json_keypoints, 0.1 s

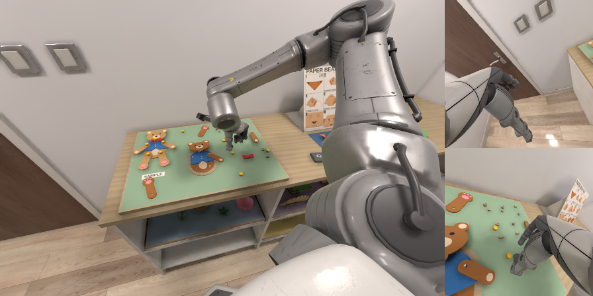R 502 -370 67, 0 0 -100, 39 -92 0, 12, tips 16 31 122, 18 71 123, 7 47 80, -11 44 71. L 564 369 334, 0 0 -100, -100 0 0, 104, tips 9 10 133, 25 -112 135, 6 -113 135, -11 -113 131. Base. Head -35 42. Camera 123 -48 499, 61 -43 -67, -57 -82 0
{"right": {"points": [501.8, -370.4, 186.8, 495.5, -355.5, 66.8, 507.8, -385.0, 66.7], "thumb": [16.5, 30.9, 121.8], "index": [18.0, 70.7, 123.4], "middle": [7.0, 47.3, 79.8], "ring": [-10.9, 43.7, 71.4]}, "left": {"points": [564.6, 368.7, 454.4, 502.4, 368.6, 334.6, 626.1, 368.7, 334.3], "thumb": [8.8, 9.9, 133.1], "index": [24.9, -112.5, 134.8], "middle": [6.5, -112.6, 135.3], "ring": [-11.4, -113.3, 131.3]}, "base": [0.0, 0.0, 0.000], "head": [-0.612, 0.733]}

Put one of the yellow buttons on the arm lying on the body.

{"right": {"points": [501.9, -369.6, 181.1, 495.8, -355.2, 61.1, 507.7, -383.7, 61.1], "thumb": [16.5, 31.9, 121.8], "index": [18.0, 69.7, 123.4], "middle": [7.0, 47.4, 80.0], "ring": [-10.9, 43.7, 71.5]}, "left": {"points": [564.5, 368.7, 454.5, 502.2, 368.6, 334.7, 625.9, 368.7, 334.3]}}
